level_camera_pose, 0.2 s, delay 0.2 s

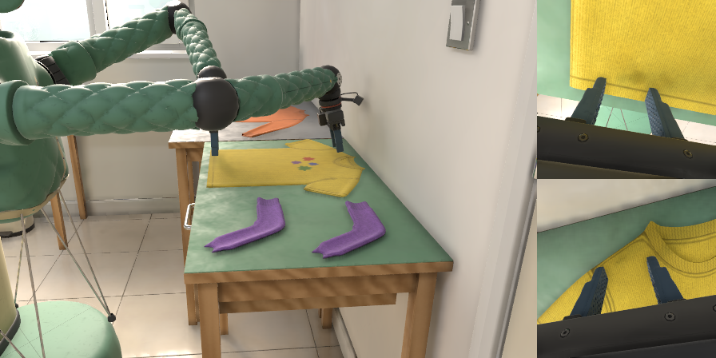R 217 412 1399, 21 98 2, 8 0 -100, 50. L -165 414 1368, 0 100 0, 8 0 -100, 50. Base. Camera 1220, 0 35 94, 100 0 0
R554603600521598502508500400050 L459603592500600500508500400050 B500500500

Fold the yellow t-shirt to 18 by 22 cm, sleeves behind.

R554606600 L458607592500600500508500400050
